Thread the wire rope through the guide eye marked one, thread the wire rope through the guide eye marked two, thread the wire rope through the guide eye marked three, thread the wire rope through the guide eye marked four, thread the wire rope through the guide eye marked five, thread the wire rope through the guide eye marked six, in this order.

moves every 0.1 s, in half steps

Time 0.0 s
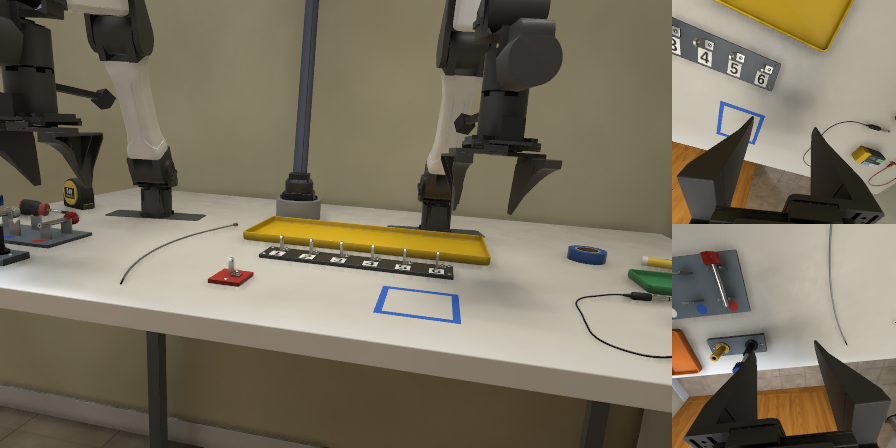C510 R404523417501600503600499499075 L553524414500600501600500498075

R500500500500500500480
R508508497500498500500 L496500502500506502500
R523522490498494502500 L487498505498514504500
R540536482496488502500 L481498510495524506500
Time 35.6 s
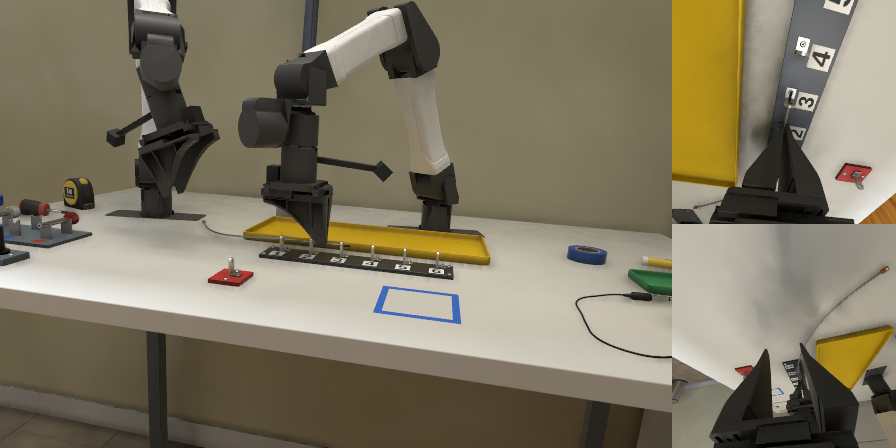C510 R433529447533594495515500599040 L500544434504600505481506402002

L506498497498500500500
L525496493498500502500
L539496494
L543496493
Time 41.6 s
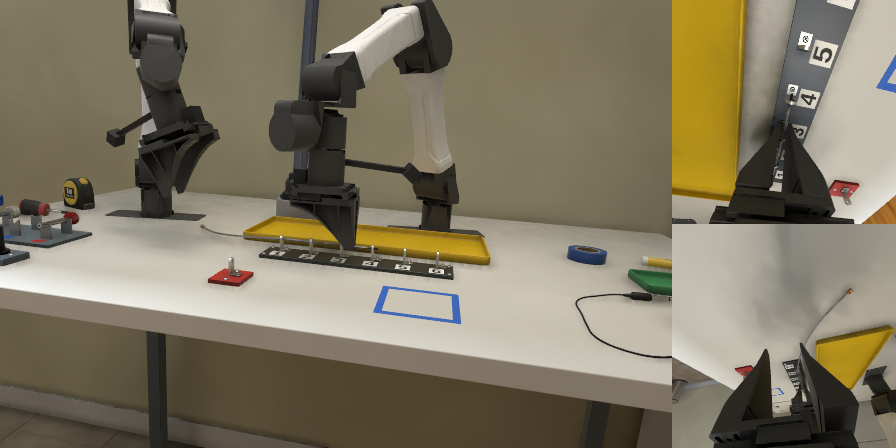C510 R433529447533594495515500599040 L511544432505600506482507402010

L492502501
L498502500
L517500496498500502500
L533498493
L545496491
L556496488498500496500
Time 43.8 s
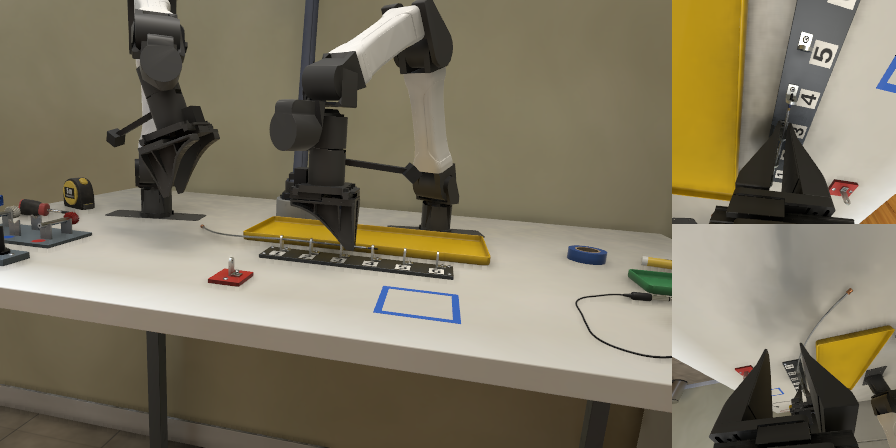C510 R433529447533594495515500599040 L511544432504600506482506402010

hold
L492502501500502502496
hold
hold
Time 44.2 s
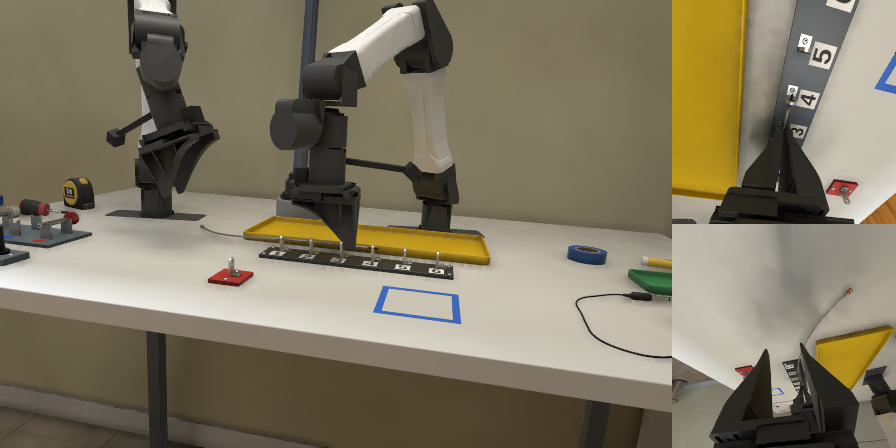C510 R433529447533594495515500599040 L511544432505600505482506402003

L492506499500500502497
hold
L490506501502502502506
L500504498
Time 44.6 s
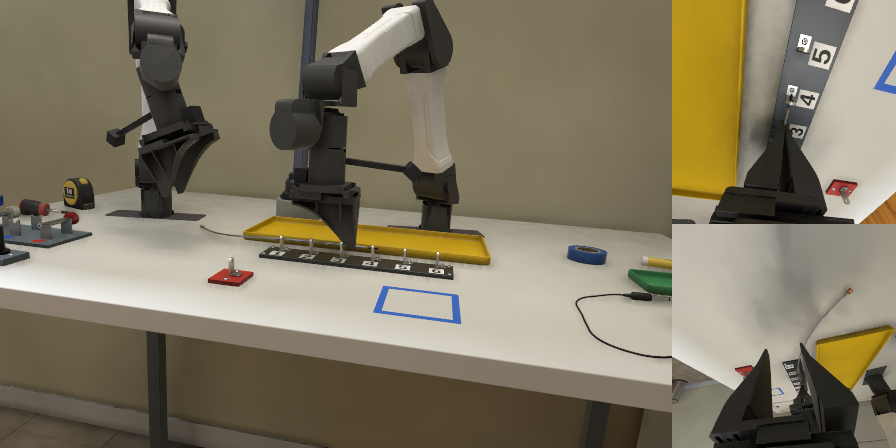C510 R433529447533594495515500599040 L511543432505600505482506402003

L519502492500500504500
L531502491500500504497
L537498492
L529498493500500502505
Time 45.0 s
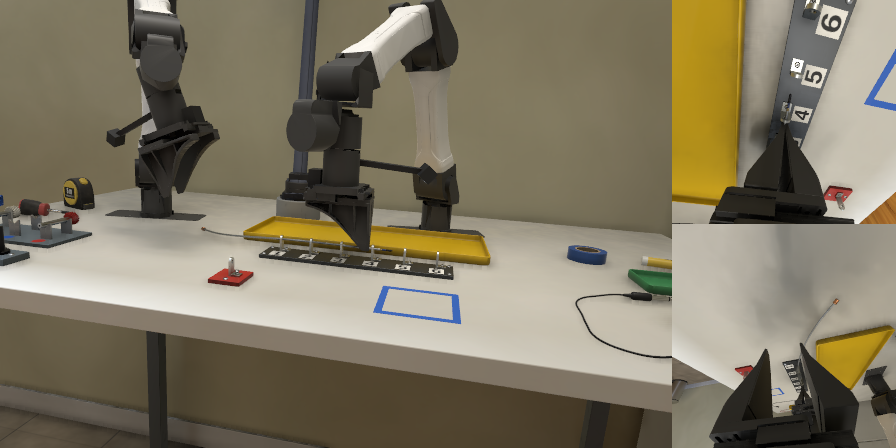C510 R433529447533594495515500599040 L518544430505600505482506402000

hold
L506500501500500500519
hold
L506498499
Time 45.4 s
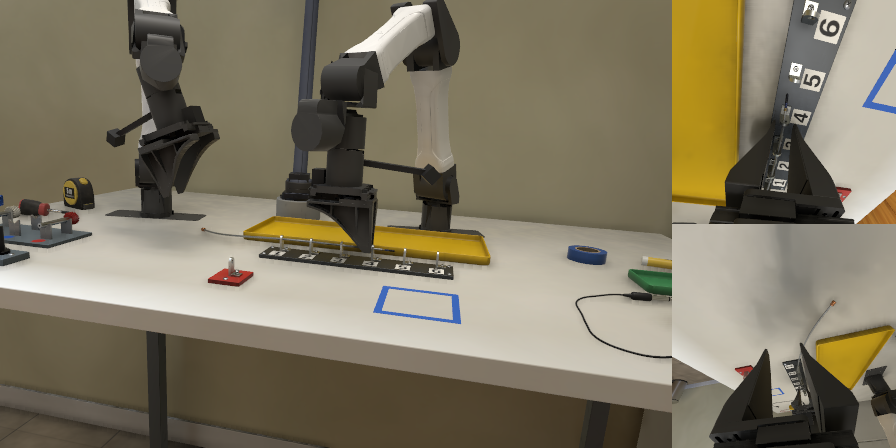C510 R433529447533594495515500599040 L518544430504600505481506402022

hold
L504498498
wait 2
L516498500500496502500
L530498499500494502500
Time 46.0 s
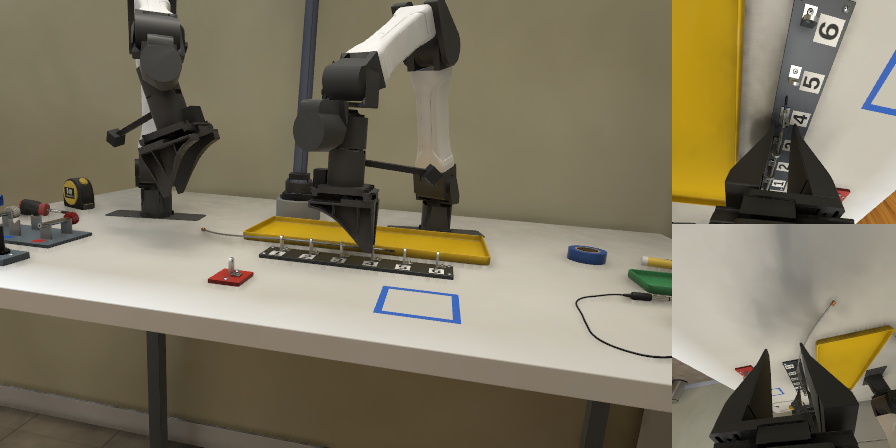C510 R433529447533594495515500599040 L519544430503600505482506402022

L530498499500494500500
L518500498500496500500
hold
hold
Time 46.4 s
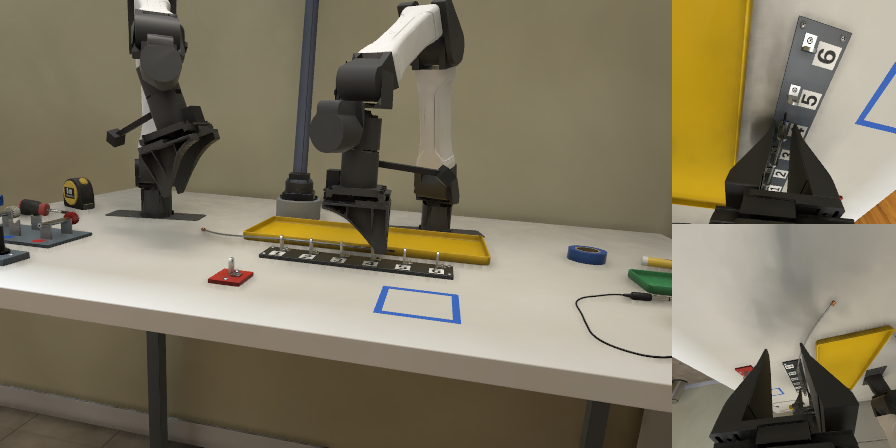C510 R433529447533594495515500599040 L523544430503600506486506401022

L502498500
hold
hold
hold
L502498498
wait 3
L502498498498500502500
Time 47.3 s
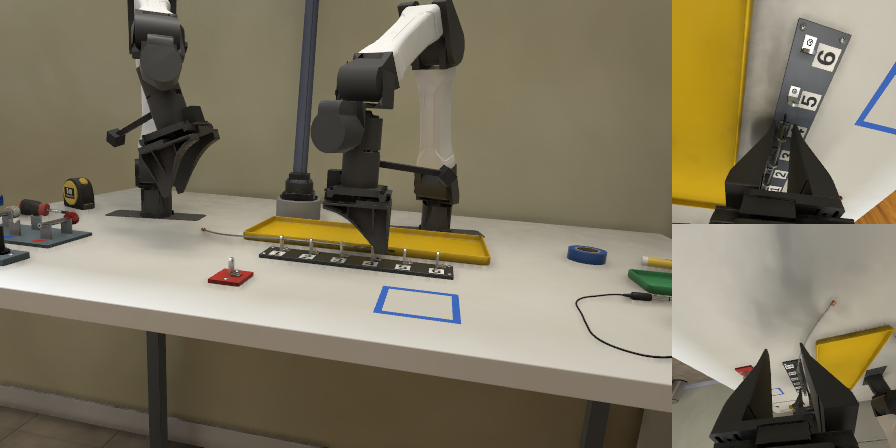C510 R433529447533594495515500599040 L523544430503600506486506401022

L504498498
hold
hold
L500498500500500500483
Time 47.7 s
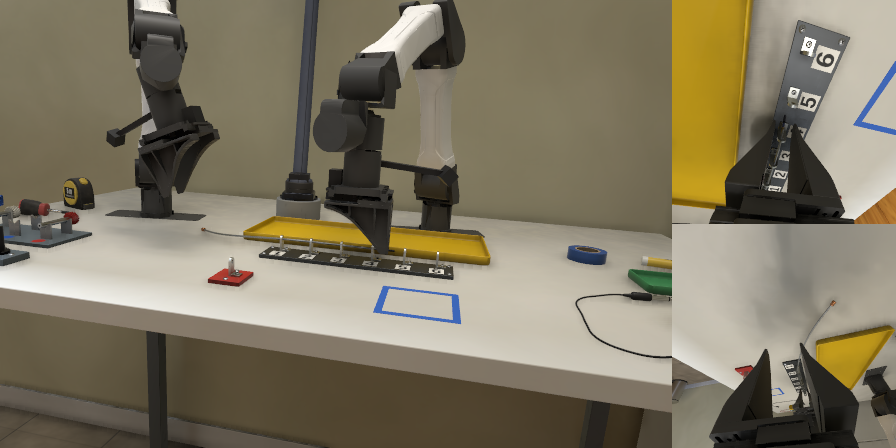C510 R433529447533594495515500599040 L524544430503600505486505401022

hold
L502498498
hold
L502500498
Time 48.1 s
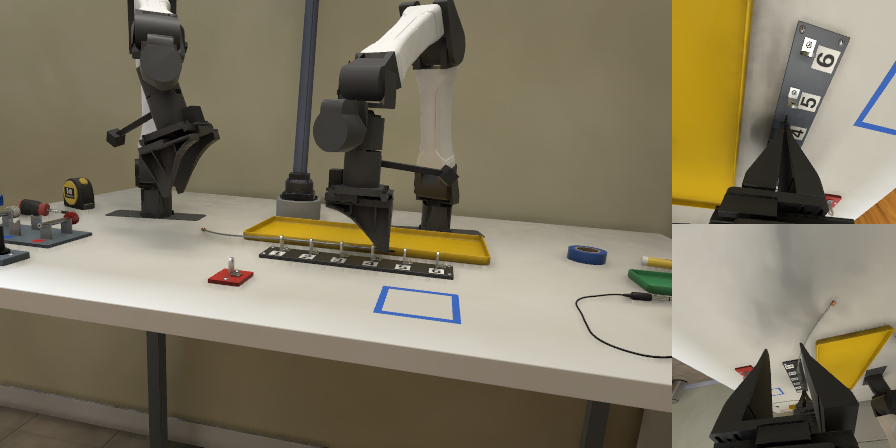C510 R433529447533594495515500599040 L524544430503600505486506401002

L510500497499506494500
L519500494499510490500
L525500493499508492500
L523500494
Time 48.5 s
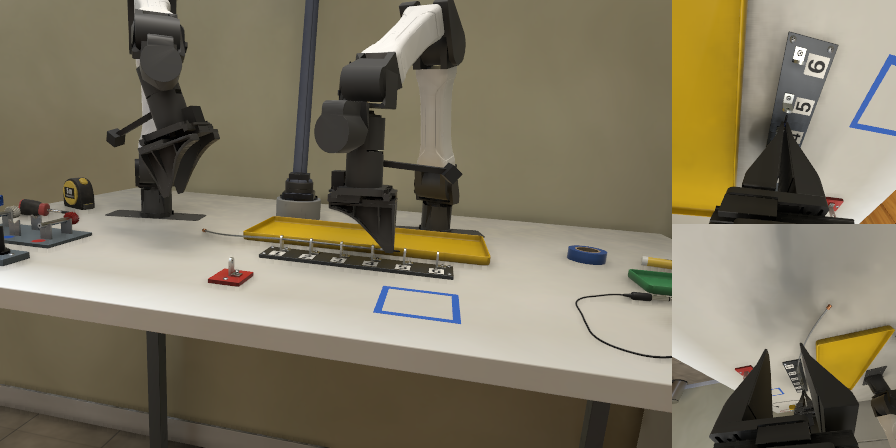C510 R433529447533594495515500599040 L526544429507600504482505402002

L525500495
L525498493
L519498494
hold
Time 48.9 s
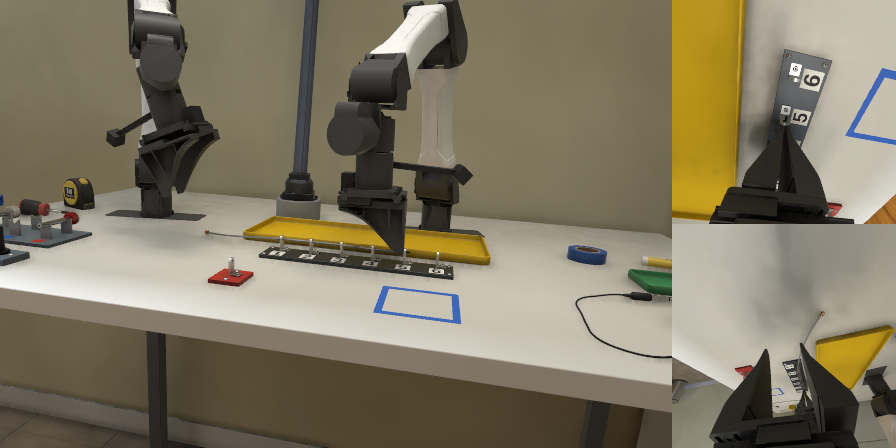C510 R433529447533594495515500599040 L530544428507600505481506402002

hold
L504498496498500498508
L500498498
L498498498
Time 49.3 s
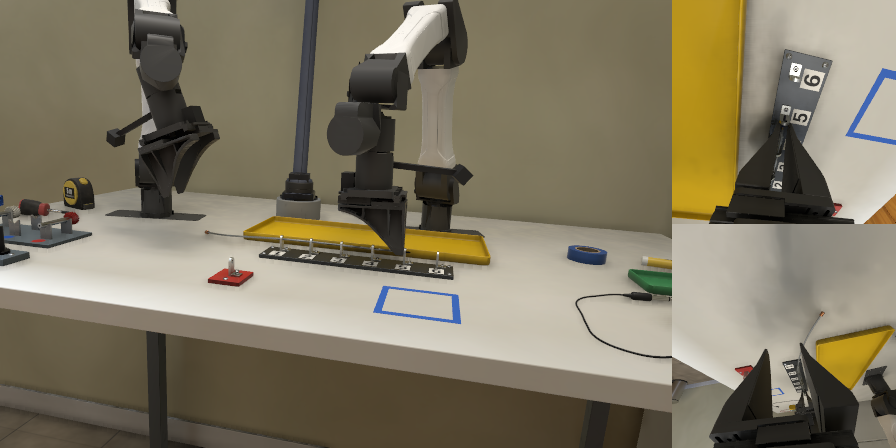C510 R433529447533594495515500599040 L529544428507600505481506402010

L494498497
L478498502500500502500
L465500506499500506500
L465502508501500506500
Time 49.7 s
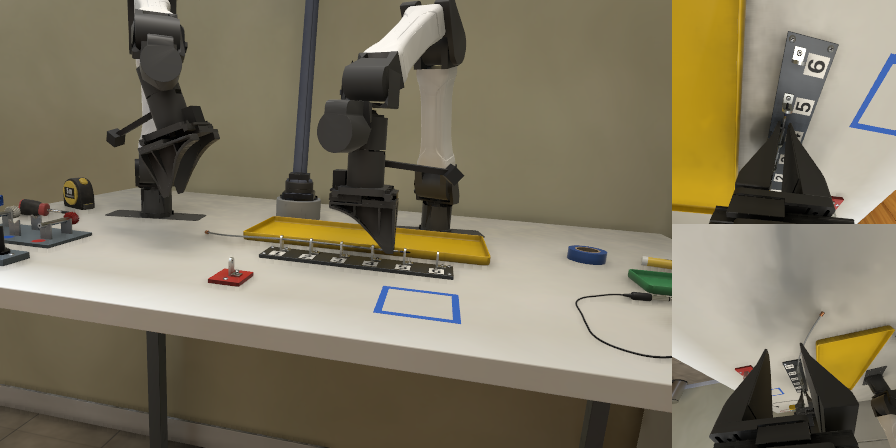C510 R433529447533594495515500599040 L525544429504600505481506402010

L475502505502500504500
L486502501
hold
hold
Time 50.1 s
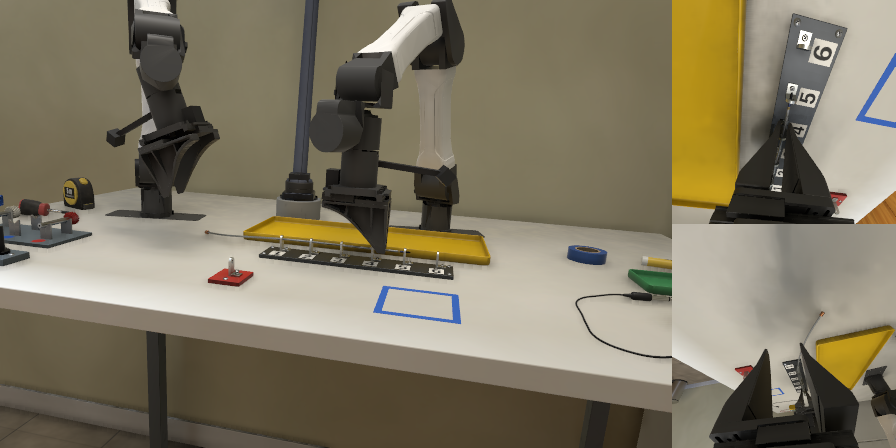C510 R433529447533594495515500599040 L522544430503600506481506402010

L496500500500500500496
hold
hold
L494504499500500502497
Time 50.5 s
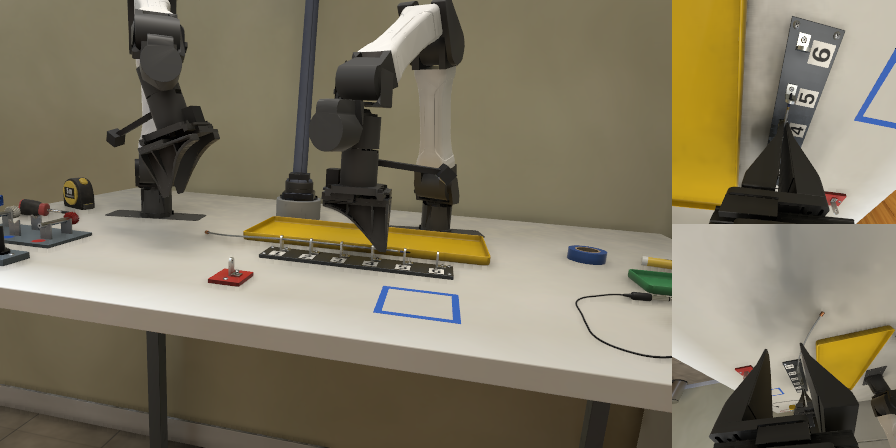C510 R433529447533594495515500599040 L523544430504600505481506402003

hold
L494504499500500502506
L498504500
L516502500
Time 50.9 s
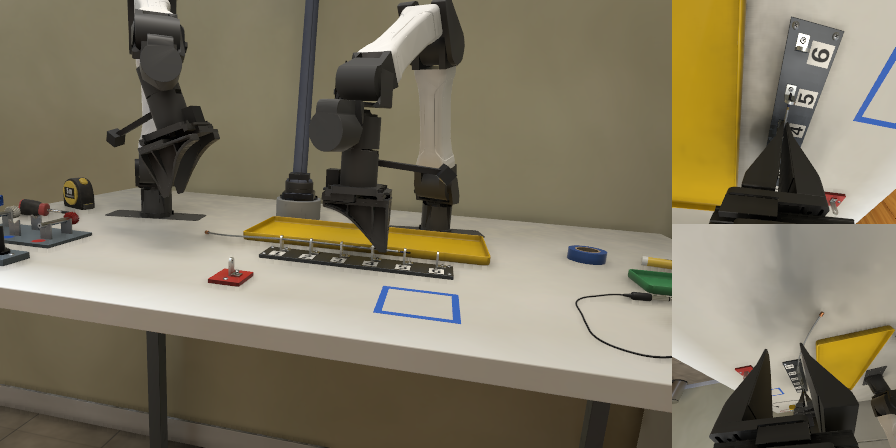C510 R433529447533594495515500599040 L523544429504600505481505402003

L532500497500500502497
L541500494
L535500494500500502505
L520500498
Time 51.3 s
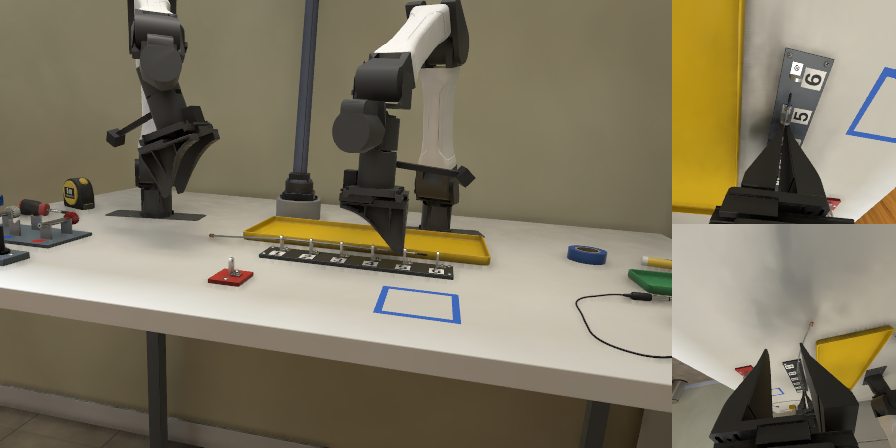C510 R433529447533594495515500599040 L530544428502600504481505402003

L510500499500500500520
L510500503
hold
hold
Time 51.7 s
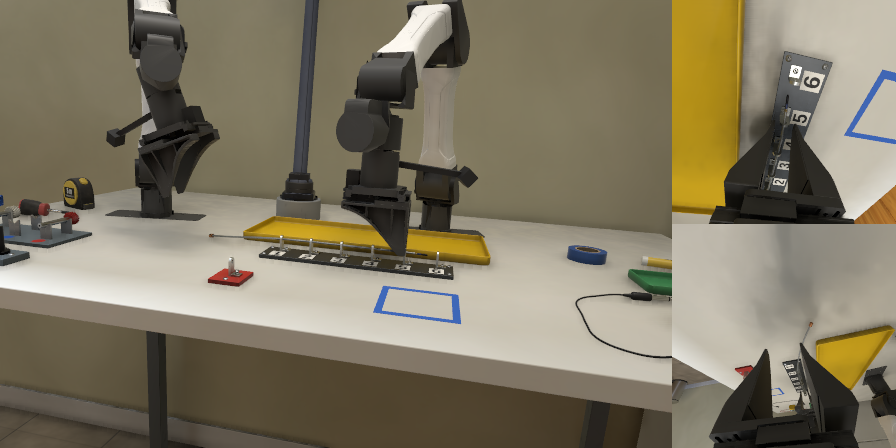C510 R433529447533594495515500599040 L530544428502600504481505402023

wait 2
L518500500500498498500
L530502497502494500500
L528500499
L518498500500496502500
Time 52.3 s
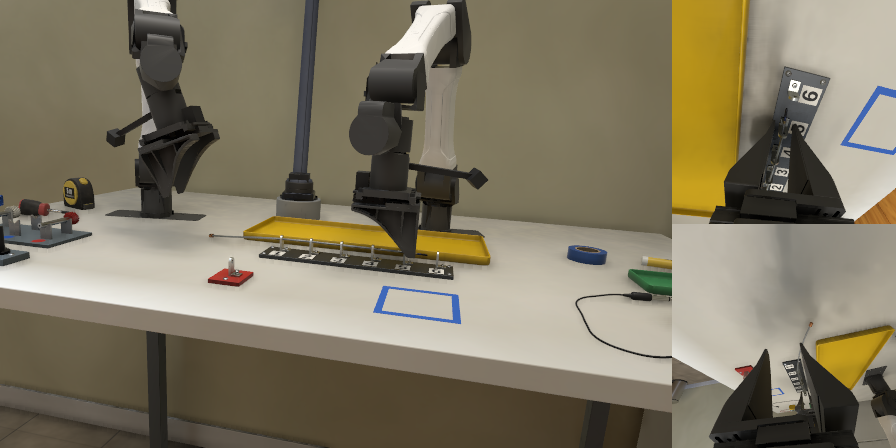C510 R433529447533594495515500599040 L534544428502600506484506401023

L510498501
hold
L502500500
L500500500500500500500
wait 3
L500500500500500500483
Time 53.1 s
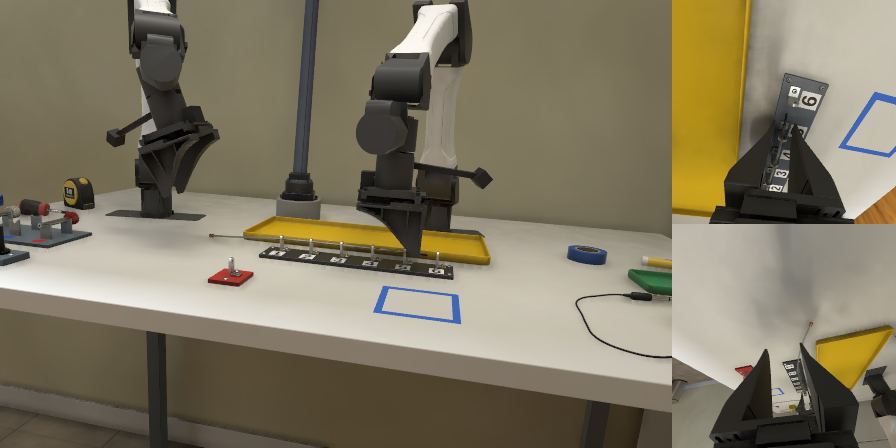C510 R433529447533594495515500599040 L535544428502600505485506401023

hold
hold
L502500500500500500497
hold
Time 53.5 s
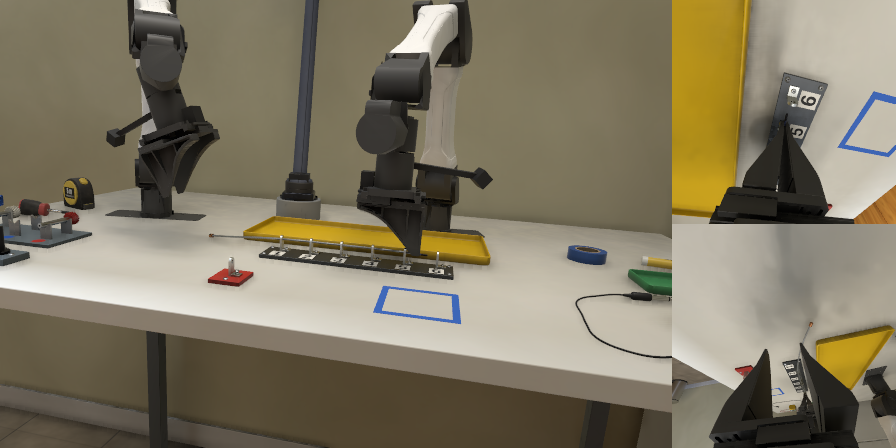C510 R433529447533594495515500599040 L535544428502600505485505401002

L500500502502500500504
L506500501500502496500
L512502497501508490500
L523502496499508488500
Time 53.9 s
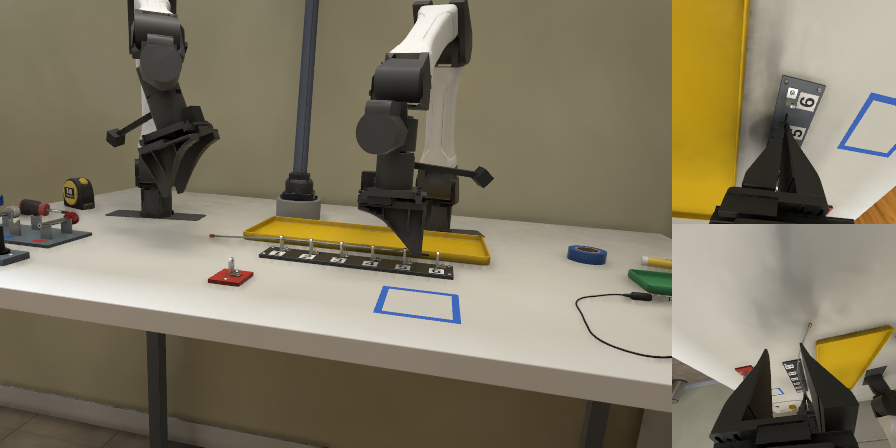C510 R433529447533594495515500599040 L536544427504600505483505402002

L527498495
L527498495
L531498495
L524498497
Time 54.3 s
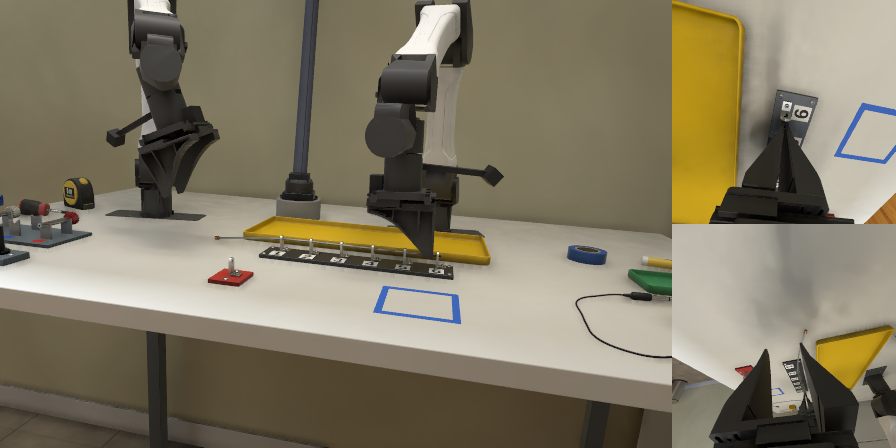C510 R433529447533594495515500599040 L541544426507600504481506402002

L514498499498500500500
L510498499498500498500
hold
hold
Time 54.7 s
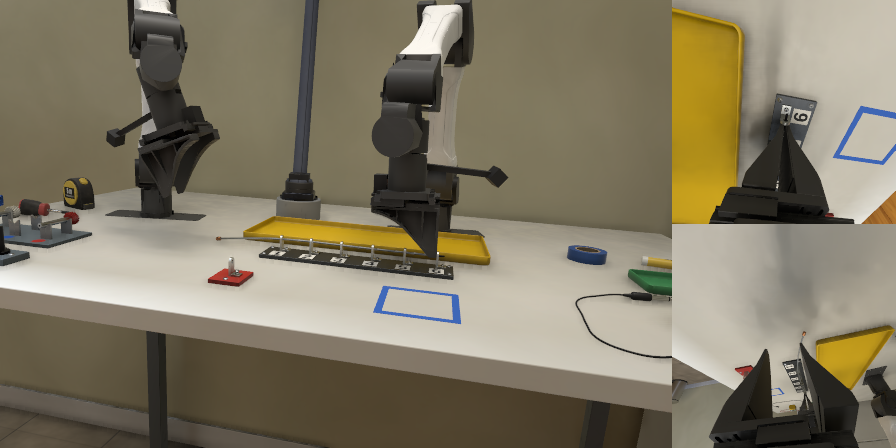C510 R433529447533594495515500599040 L541544426506600504481505402002

L506498499498500496508
L502498498
L500500498
L496500500502500498500
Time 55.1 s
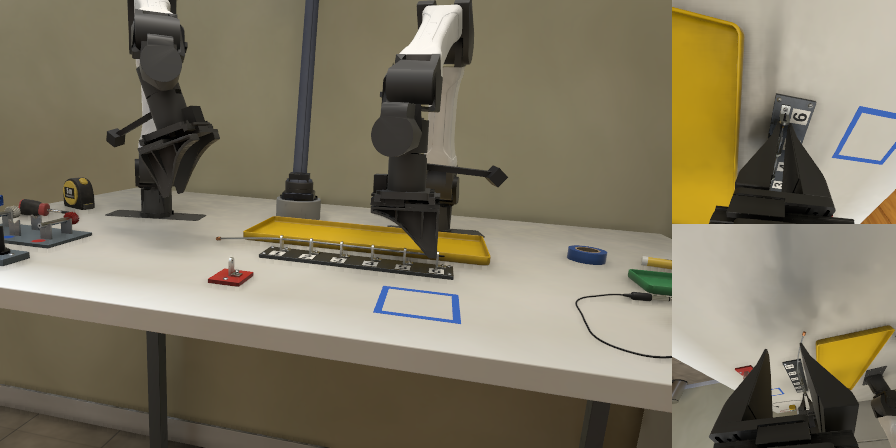C510 R433529447533594495515500599040 L541544426507600503481505402010

L481502504504500500500
L467504509504500504500
L467504507503500506500
L477502506
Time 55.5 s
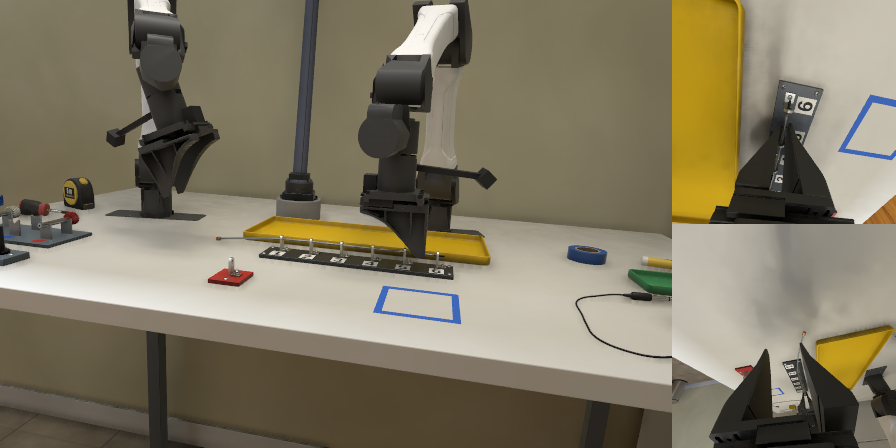C510 R433529447533594495515500599040 L536545427504600506480507402010

L488500501502498502500
hold
L496500500
L498500500500500500495
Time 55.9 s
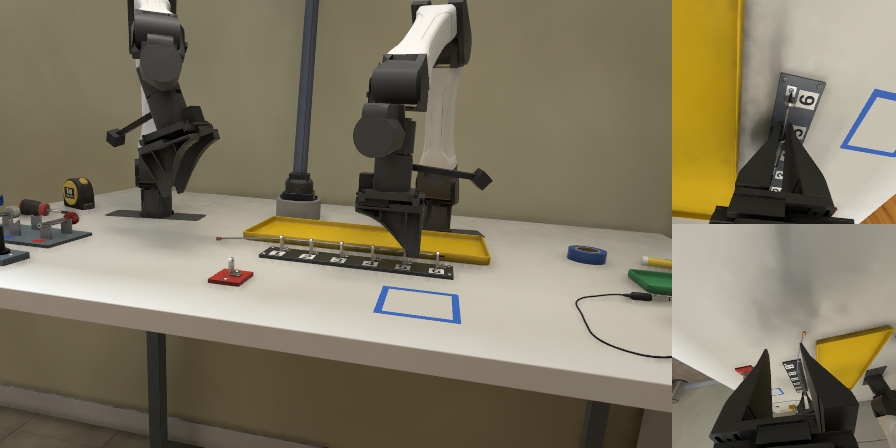C510 R433529447533594495515500599040 L535545427503600507481507402010

hold
L496502500
L494502501500500502500
L500502500
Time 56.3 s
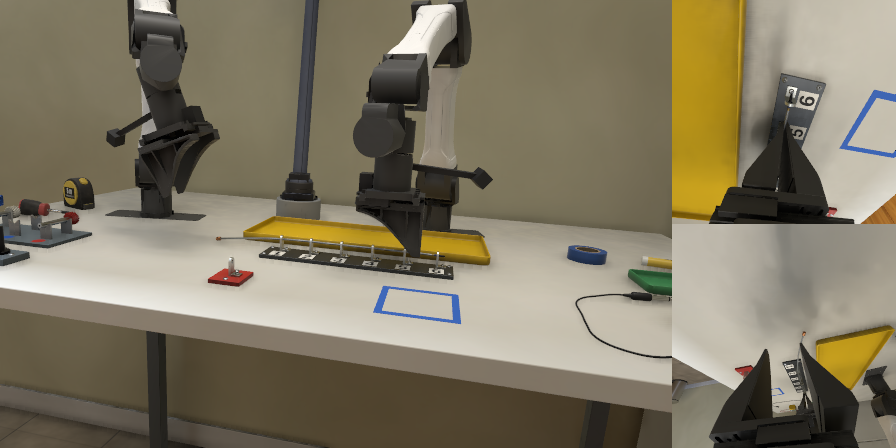C510 R433529447533594495515500599040 L535544427504600507481507402002

L517500496
L533498493498500502500
L541498492
L537496494
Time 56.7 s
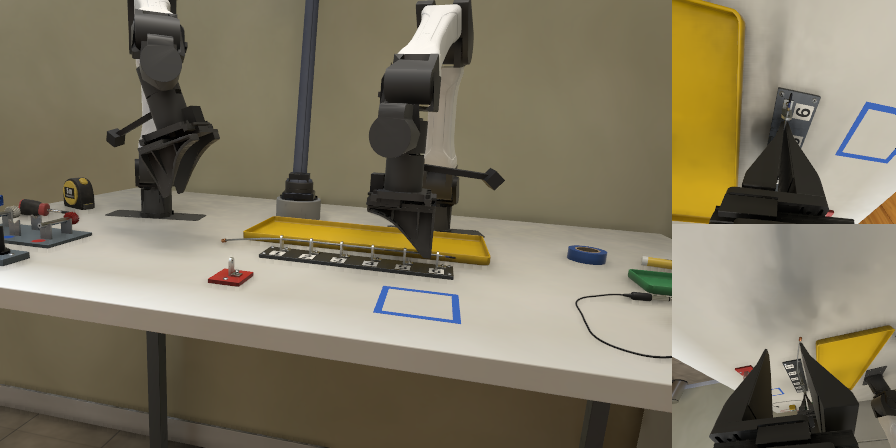C510 R433529447533594495515500599040 L540544426503600506481506402002

L523498496
L514498498498500498508
L510498497
L506500499
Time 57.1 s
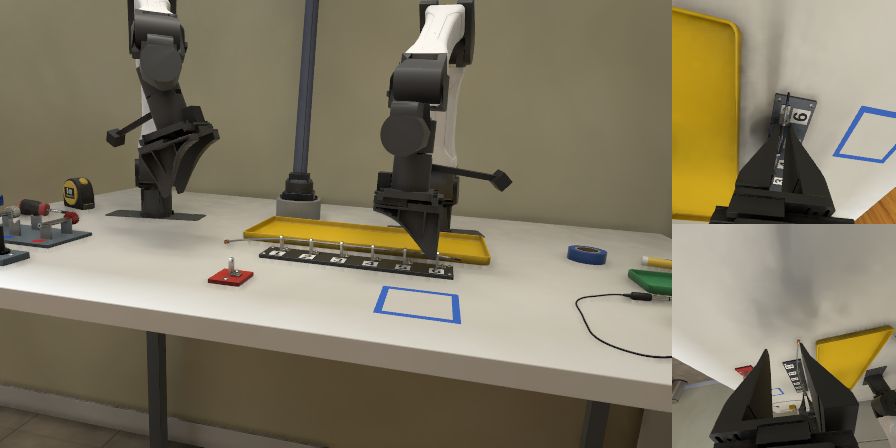C510 R433529447533594495515500599040 L541544426501600506481506402010

L502500500500500496500
L498500500
L484500502
L469502507500500496500
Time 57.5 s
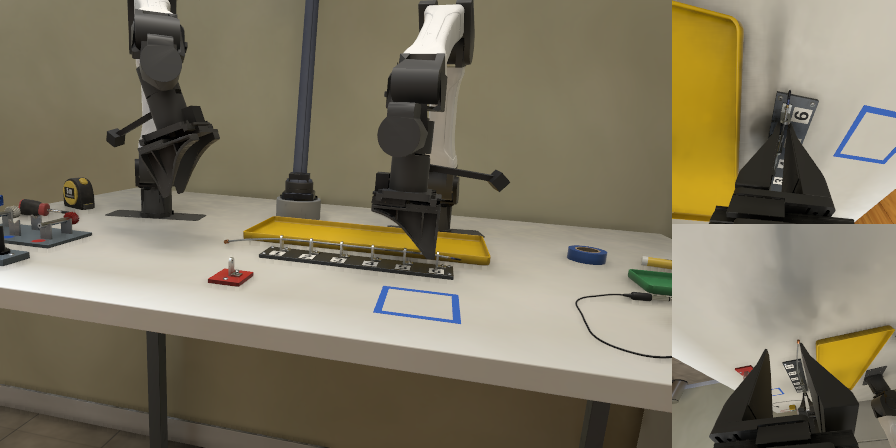C510 R433529447533594495515500599040 L539545426501600506481506402010

L469502505
L479502504
L492500501
L498500500500500498500
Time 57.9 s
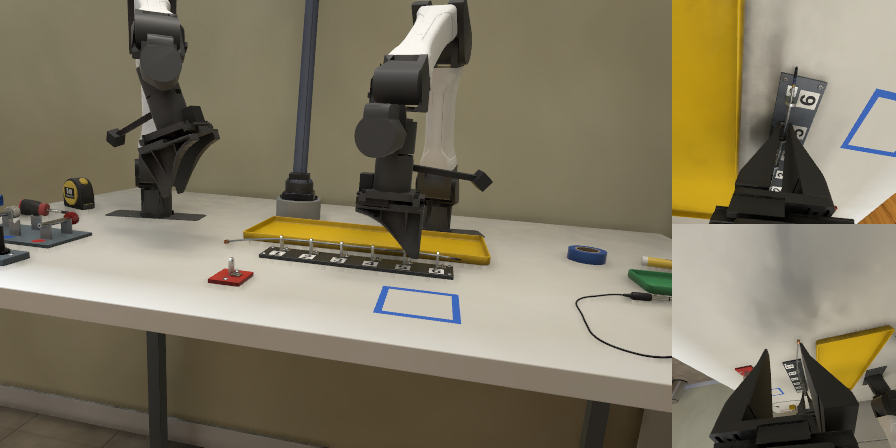C510 R433529447533594495515500599040 L535545427502600506481507402010

hold
L498500498500500498495
hold
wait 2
L502500498
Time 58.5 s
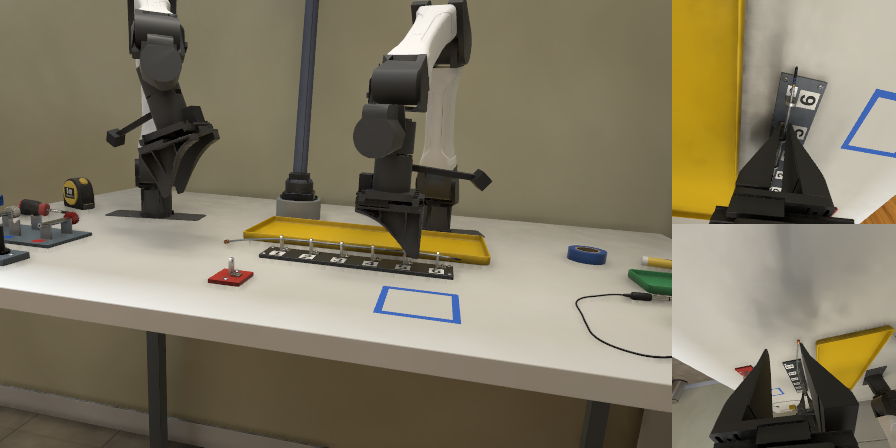C510 R433529447533594495515500599040 L535545427503600507481507402010

L519498496
L535496494498500500500
L549494489
L560492486
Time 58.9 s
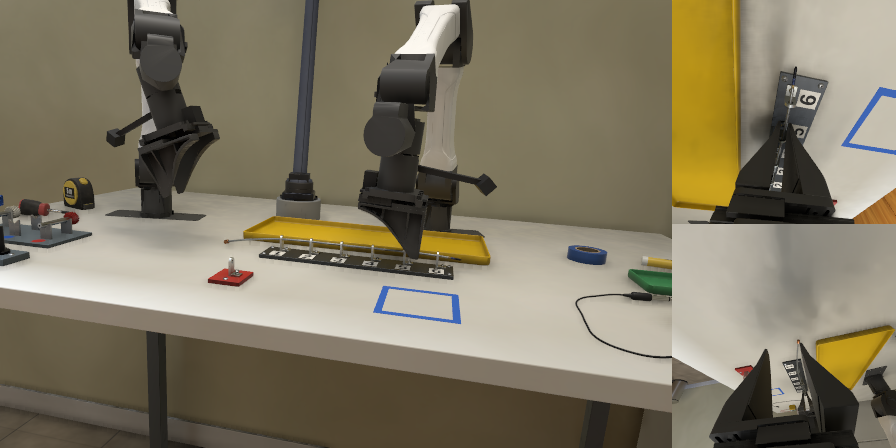C510 R433529447533594495515500599040 L535545427496600508480507402010

L564490485
hold
hold
hold
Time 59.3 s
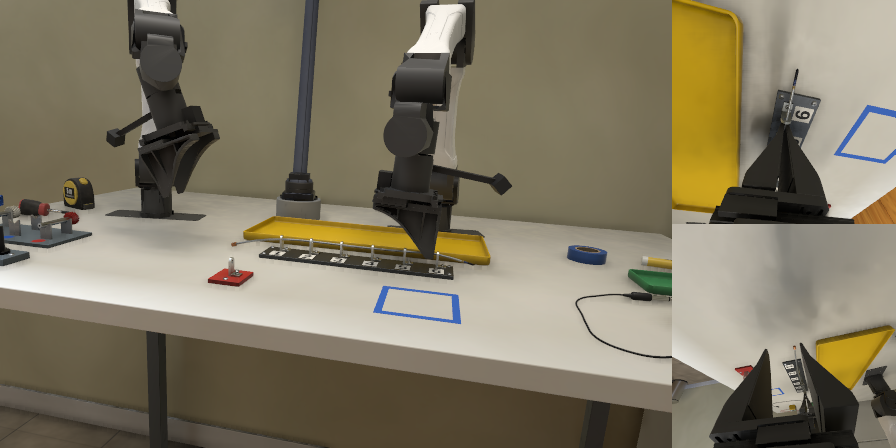C510 R433529447533594495515500599040 L540545426497600508482507402002

hold
L515494494495502487521
L507496495
hold
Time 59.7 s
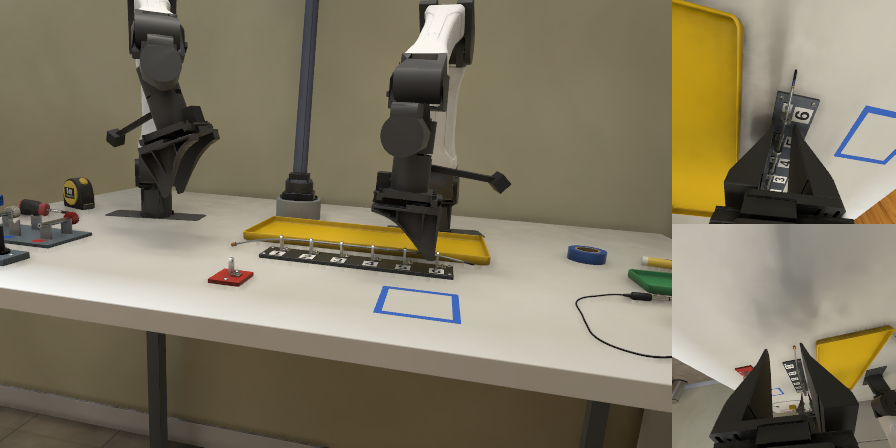C510 R433529447533594495515500599040 L540545426500600507481507402023

L509492495497502492536
L513474491
L517454492496500498500
L525438493
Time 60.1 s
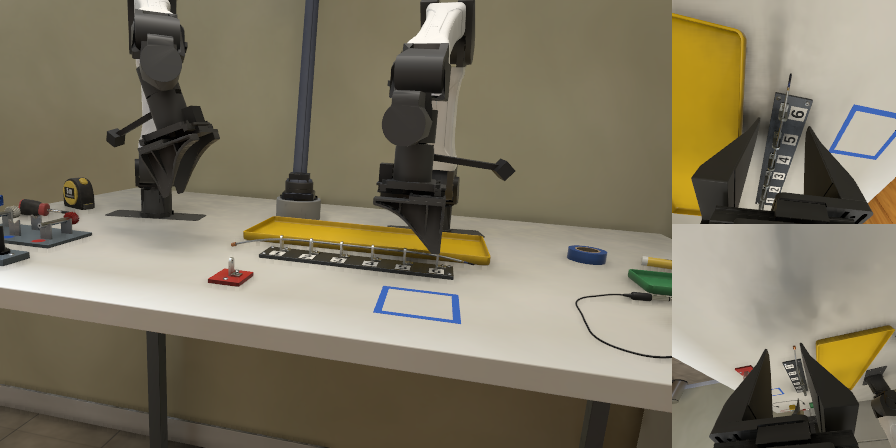C510 R433529447533594495515500599040 L542540425503600506481507402059

L538436498
L544446501
L542462502
L534474502
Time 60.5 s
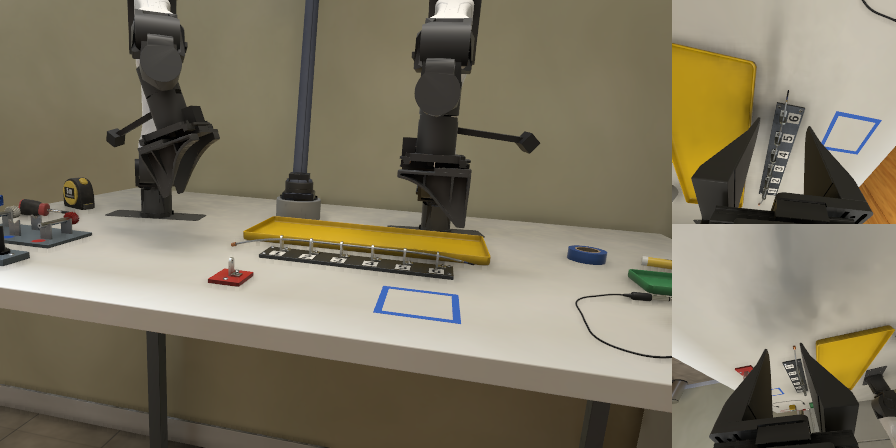C510 R433529447533594495515500599040 L551530425503600505481506402059

L526482501
L514488501
hold
hold
L504496498
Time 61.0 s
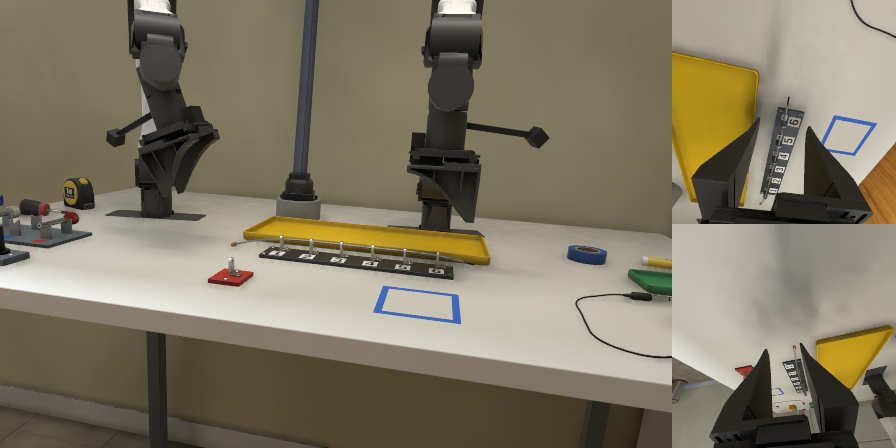C510 R433529447533594495515500599040 L553529426503600506481506402059

hold
hold
hold
hold
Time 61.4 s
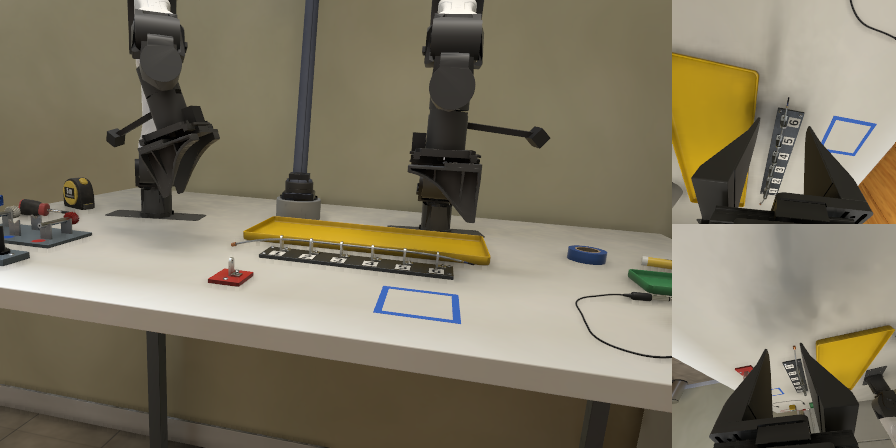C510 R433529447533594495515500599040 L553529426503600506481506402059

hold
hold
hold
hold
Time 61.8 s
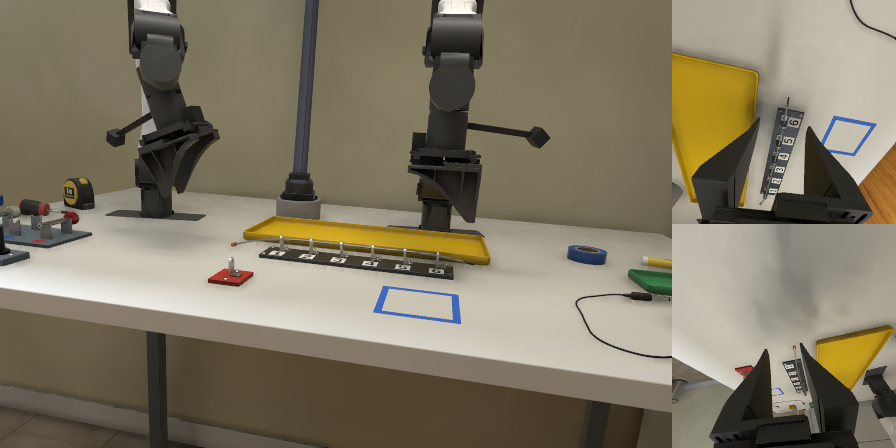C510 R433529447533594495515500599040 L553529426503600506481506402059

done
